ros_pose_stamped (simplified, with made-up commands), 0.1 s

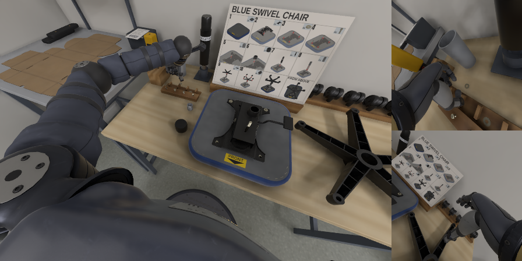R 510 -386 276, 33 12 -94, 88 32 35, 94, tips 15 -8 124, 21 101 125, 4 101 125, -13 102 122, -27 99 105. L 657 331 42, -1 2 -100, -63 -78 -1, 14, tips 17 -25 106, 17 -66 108, 6 -43 73, -10 -40 66, -22 -39 59. Base. Head 21 57. Camera 116 25 471, 51 20 -84, 36 -93 0
right_pose: {position: {x: 0.5103, y: -0.3858, z: 0.2760}, orientation: {x: 0.565, y: 0.806, z: 0.143, w: 0.102}}
right_gripper: {position: 0.0939}
right_thumb: {thumb_x: 0.0153, thumb_y: -0.0078, thumb_z: 0.1244}
right_index: {index_x: 0.0209, index_y: 0.1010, index_z: 0.1255}
right_middle: {middle_x: 0.0037, middle_y: 0.1013, middle_z: 0.1250}
right_ring: {ring_x: -0.0127, ring_y: 0.1016, ring_z: 0.1216}
right_little: {little_x: -0.0274, little_y: 0.0993, little_z: 0.1050}
left_pose: {position: {x: 0.6568, y: 0.3314, z: 0.0423}, orientation: {x: -0.943, y: 0.331, z: 0.007, w: 0.006}}
left_gripper: {position: 0.0141}
left_thumb: {thumb_x: 0.0168, thumb_y: -0.0255, thumb_z: 0.1064}
left_index: {index_x: 0.0174, index_y: -0.0658, index_z: 0.1075}
left_middle: {middle_x: 0.0064, middle_y: -0.0434, middle_z: 0.0732}
left_ring: {ring_x: -0.0099, ring_y: -0.0403, ring_z: 0.0655}
left_little: {little_x: -0.0216, little_y: -0.0392, little_z: 0.0592}
base: {forward: 0.0000, left: 0.0000, turn_left: 0.000}
head: {pan: 0.365, tilt: 0.990}

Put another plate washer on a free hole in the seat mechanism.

right_pose: {position: {x: 0.5101, y: -0.3859, z: 0.2761}, orientation: {x: 0.565, y: 0.806, z: 0.143, w: 0.102}}
right_gripper: {position: 0.0940}
right_thumb: {thumb_x: 0.0151, thumb_y: -0.0080, thumb_z: 0.1246}
right_index: {index_x: 0.0210, index_y: 0.1010, index_z: 0.1255}
right_middle: {middle_x: 0.0037, middle_y: 0.1011, middle_z: 0.1251}
right_little: {little_x: -0.0277, little_y: 0.1009, little_z: 0.1042}
left_pose: {position: {x: 0.6630, y: 0.3323, z: 0.0321}, orientation: {x: -0.949, y: 0.315, z: 0.001, w: -0.001}}
left_gripper: {position: 0.0133}
left_thumb: {thumb_x: 0.0167, thumb_y: -0.0258, thumb_z: 0.1064}
left_index: {index_x: 0.0174, index_y: -0.0668, index_z: 0.1075}
left_middle: {middle_x: 0.0063, middle_y: -0.0434, middle_z: 0.0735}
left_ring: {ring_x: -0.0099, ring_y: -0.0403, ring_z: 0.0665}
left_little: {little_x: -0.0214, little_y: -0.0395, little_z: 0.0598}
head: {pan: 0.362, tilt: 0.989}
